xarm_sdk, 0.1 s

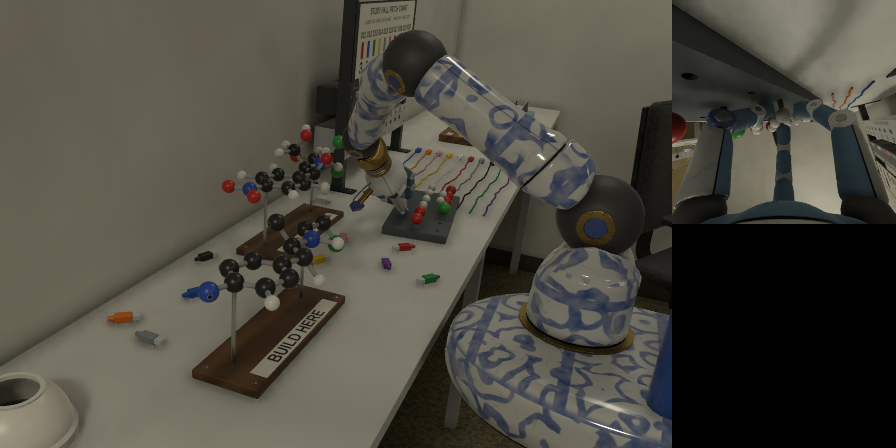R 465 -437 825, -17 -72 -68, 56 -63 53, 26, tips 0 -21 146, 18 11 147, -19 10 147. Base. Camera 75 928 1306, 34 -87 -36, -92 -39 7
arm.set_servo_cartesian([465.2, -437.4, 824.6, 141.8, 30.8, 19.9])
arm.set_gripper_position(158)
arm.move_thumb(0.0, -21.4, 146.5)
arm.move_index(18.2, 10.7, 146.7)
arm.move_middle(-18.6, 10.3, 146.7)
base.move(0.0, 0.0, 0.0)

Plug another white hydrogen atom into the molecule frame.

arm.set_servo_cartesian([464.6, -439.6, 822.4, 141.8, 30.8, 19.9])
arm.move_thumb(0.0, -20.9, 146.5)
arm.move_index(18.2, 10.7, 146.8)
arm.move_middle(-18.3, 10.2, 146.3)
